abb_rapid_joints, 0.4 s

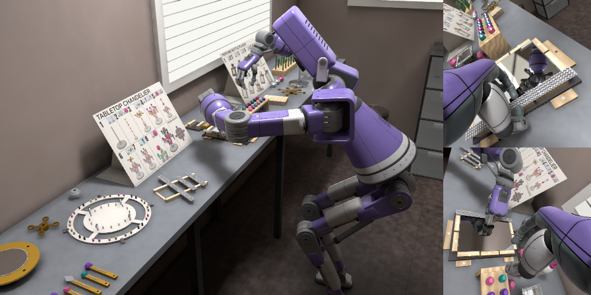R joints 148 74 -83 116 107 -74 1, 471 -231 203, 0 0 -100, 71 70 0, 35, tips 15 22 125, 23 71 125, 6 72 126, -10 40 66. L joints 121 20 -84 78 111 -71 -49, 531 -41 24, -3 5 -100, 24 97 5, 6, tips 18 -31 107, 19 -61 109, 7 -44 67, -10 -42 59. Torso joints 254. Base. Camera 76 1629 827, 25 -86 -45, -97 -26 -3
T_ROB_R: MoveAbsJ [147.8,73.9,-83.4,115.6,107.4,-74.4,0.7], vmax, fine, tool0;
T_ROB_R: g_MoveTo 34.5;
T_ROB_R: Set_thumb [14.6,21.8,124.6];
T_ROB_R: Set_index [23.4,71.0,125.4];
T_ROB_R: Set_middle [5.9,71.7,125.6];
T_ROB_R: Set_ring [-10.0,40.1,66.3];
T_ROB_L: MoveAbsJ [121.0,20.4,-84.4,78.5,111.0,-70.6,-49.4], vmax, fine, tool0;
T_ROB_L: g_MoveTo 6.2;
T_ROB_L: Set_thumb [17.9,-31.2,106.8];
T_ROB_L: Set_index [18.6,-60.9,108.5];
T_ROB_L: Set_middle [6.6,-43.8,66.6];
T_ROB_L: Set_ring [-10.0,-42.1,59.4];
Set_torso [253.8];
Set_base [0.0,0.0,0.0];

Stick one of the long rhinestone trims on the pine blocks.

T_ROB_R: g_MoveTo 34.6;
T_ROB_R: Set_thumb [14.7,21.2,124.6];
T_ROB_R: Set_index [23.4,70.3,125.3];
T_ROB_R: Set_ring [-10.0,40.1,66.4];
T_ROB_L: MoveAbsJ [120.5,20.4,-84.5,78.5,110.7,-70.3,-49.5], vmax, fine, tool0;
T_ROB_L: g_MoveTo 0.0;
T_ROB_L: Set_thumb [15.9,-33.2,105.8];
T_ROB_L: Set_index [18.6,-55.8,105.5];
T_ROB_L: Set_middle [6.5,-43.7,67.2];
T_ROB_L: Set_ring [-9.9,-41.3,60.1];
Set_base [0.0,-0.2,0.0];
